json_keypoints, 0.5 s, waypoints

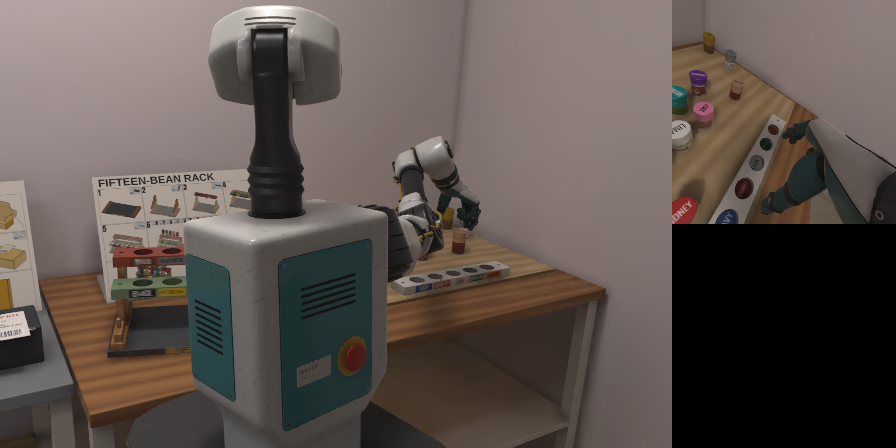R 361 -827 166, 11 -2 -99, -22 -97 0, 92, tips 15 -7 124, 24 100 126, 6 100 125, -10 40 66, -21 39 60. Base. Camera -562 444 612, 70 -66 -28, -68 -73 4
{"arm": {"points": [348.8, -825.1, 285.2, 374.0, -773.1, 166.1, 348.9, -881.9, 165.6], "thumb": [14.7, -6.7, 124.4], "index": [23.8, 100.2, 125.6], "middle": [5.9, 99.8, 125.1], "ring": [-10.0, 40.4, 65.7], "little": [-21.0, 38.6, 59.7]}, "base": [0.0, 0.0, 0.000]}

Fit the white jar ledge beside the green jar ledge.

{"arm": {"points": [348.7, -825.9, 284.9, 374.0, -773.9, 165.9, 348.9, -882.6, 165.4], "thumb": [14.9, -5.9, 124.3], "middle": [5.9, 99.5, 125.1], "ring": [-10.1, 40.4, 65.6], "little": [-20.6, 38.6, 59.6]}, "base": [5.2, -48.2, 0.006]}
